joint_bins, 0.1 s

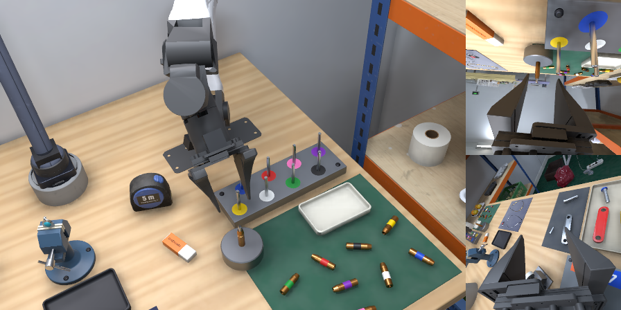R joints -60 -8 144 58 27 96, 296 -363 944, 72 54 -43, 43 -84 -33, 75. L joints 29 -46 150 33 109 13, 268 237 901, 72 -3 -69, 12 99 9, 50. Camera 732 35 1525, -63 29 -72, 49 87 -8

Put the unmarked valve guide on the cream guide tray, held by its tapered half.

128 128 128 128 128 128 255 128 128 129 122 128 128 171
